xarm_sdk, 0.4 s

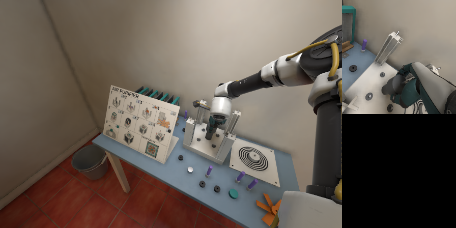R 482 -459 128, 0 0 -100, 60 -80 0, 45, tips 15 15 124, 25 76 125, 6 75 125, -9 41 58, -21 41 53. Base. Head -24 34. Camera 121 -41 618, 70 -33 -63, -40 -91 4
arm.set_servo_cartesian([482.4, -459.3, 128.2, 180.0, 0.0, 37.2])
arm.set_gripper_position(401)
arm.move_thumb(15.0, 15.2, 124.3)
arm.move_index(24.6, 75.7, 125.3)
arm.move_middle(6.2, 75.3, 125.0)
arm.move_ring(-9.5, 40.7, 57.7)
arm.move_little(-21.4, 40.7, 52.8)
base.move(0.0, 0.0, 0.0)
head.move(-23.8, 34.0)

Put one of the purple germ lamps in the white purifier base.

arm.set_servo_cartesian([475.6, -455.0, 129.9, 179.9, 0.0, 37.3])
arm.set_gripper_position(268)
arm.move_thumb(20.0, 62.6, 106.1)
arm.move_index(21.2, 48.8, 117.3)
arm.move_middle(5.6, 50.4, 115.9)
arm.move_ring(-10.5, 41.9, 56.3)
arm.move_little(-21.5, 41.9, 50.5)
base.move(0.1, 0.0, 0.0)
